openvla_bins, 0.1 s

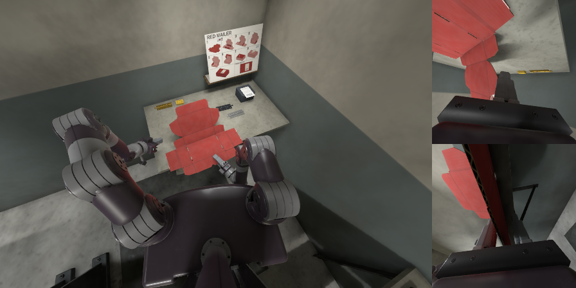R -4 92 943, -68 -63 38, 1 51 86, 34. L -329 -20 848, 36 -29 89, -89 -39 23, 0. Base. Camera 859, 0 -51 -86

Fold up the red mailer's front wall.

129 131 127 127 123 119 94 128 128 128 128 128 128 0 128 128 128
